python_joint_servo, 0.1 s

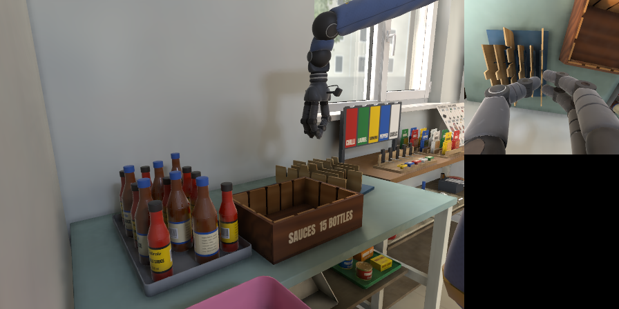R joints 128 27 -122 107 -67 28 63, 737 -124 244, 0 1 -100, -23 97 1, 2, tips 0 -13 174, 15 11 176, -15 11 176. Torso joints 573. Base. Camera -34 571 387, 89 -41 -21, -43 -90 -4
arm.servo_j([2.237, 0.480, -2.138, 1.871, -1.175, 0.488, 1.094])
arm.gripper.move(0.002)
arm.move_thumb(0.000, -0.013, 0.174)
arm.move_index(0.015, 0.011, 0.176)
arm.move_middle(-0.015, 0.011, 0.176)
torso.move(0.573)
base.move(0.000, 0.000, 0.000)

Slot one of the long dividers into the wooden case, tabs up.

arm.servo_j([2.230, 0.520, -2.192, 1.826, -1.172, 0.470, 0.980])
arm.gripper.move(0.014)
arm.move_thumb(0.000, -0.019, 0.177)
arm.move_index(0.015, 0.018, 0.178)
arm.move_middle(-0.015, 0.018, 0.178)
